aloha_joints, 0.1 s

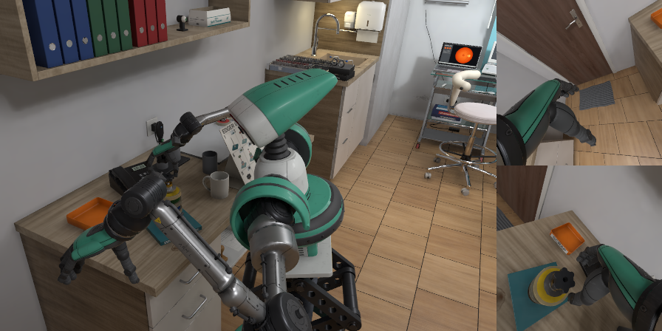R joints 120 69 -99 129 -112 75 -114, 486 -201 216, 0 1 -100, 100 -3 0, 70, tips 11 4 124, 24 89 126, 6 89 126, -10 40 66, -21 39 60. L joints -48 75 105 113 95 -98 8, 355 480 373, 0 0 -100, -100 0 0, 96, tips 15 12 123, 21 -106 124, 4 -106 125, -13 -107 122, -28 -104 102. Torso joints 189. Base. Camera 11 1020 914, 12 -88 -46, -99 -15 3
[-0.838, 1.304, 1.838, 1.965, 1.662, -1.712, 0.138, 1.00, 0.015, 0.012, 0.123, 0.021, -0.106, 0.124, 0.004, -0.106, 0.125, -0.013, -0.107, 0.122, -0.028, -0.104, 0.102, 2.090, 1.208, -1.720, 2.260, -1.962, 1.313, -1.996, 0.73, 0.011, 0.004, 0.124, 0.024, 0.089, 0.126, 0.006, 0.089, 0.126, -0.010, 0.040, 0.066, -0.021, 0.039, 0.060, 0.189, 0.000, 0.000, 0.000]

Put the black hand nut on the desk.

[-0.839, 1.305, 1.837, 1.963, 1.661, -1.710, 0.137, 1.00, 0.015, 0.012, 0.123, 0.021, -0.106, 0.124, 0.004, -0.106, 0.125, -0.013, -0.107, 0.122, -0.028, -0.104, 0.102, 2.094, 1.165, -1.702, 2.309, -1.960, 1.361, -1.916, 0.73, 0.014, 0.004, 0.125, 0.024, 0.089, 0.126, 0.006, 0.089, 0.126, -0.010, 0.040, 0.066, -0.021, 0.039, 0.060, 0.189, 0.000, 0.000, 0.000]
